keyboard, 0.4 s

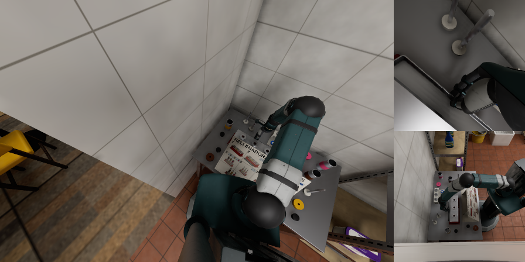R 441 874 442, -36 80 -48, 48 60 64, 0, tips 14 40 124, 23 54 125, 5 53 125. Base. Camera 931, 0 86 51, 100 0 0

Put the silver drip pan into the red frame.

> a5 f12 s8
